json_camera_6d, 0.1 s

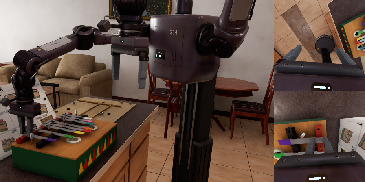R -436 161 993, -5 97 24, -95 -12 29, 26. L -25 -31 704, -5 97 24, -63 -21 75, 110. Base. Camera 548, 5 -97 -24
{"right": {"position": [-0.436, 0.161, 0.993], "rotation": [-0.313, 0.209, -0.926, -0.948, -0.120, 0.294], "gripper": 0.026}, "left": {"position": [-0.025, -0.031, 0.704], "rotation": [-0.778, 0.112, -0.619, -0.627, -0.215, 0.749], "gripper": 0.110}, "base": [0.000, 0.000, 0.000]}

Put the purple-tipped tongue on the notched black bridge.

{"right": {"position": [-0.437, 0.162, 0.993], "rotation": [-0.313, 0.210, -0.926, -0.948, -0.119, 0.293], "gripper": 0.041}, "left": {"position": [-0.025, -0.031, 0.704], "rotation": [-0.778, 0.113, -0.619, -0.627, -0.214, 0.749], "gripper": 0.110}, "base": [0.000, 0.000, 0.000]}
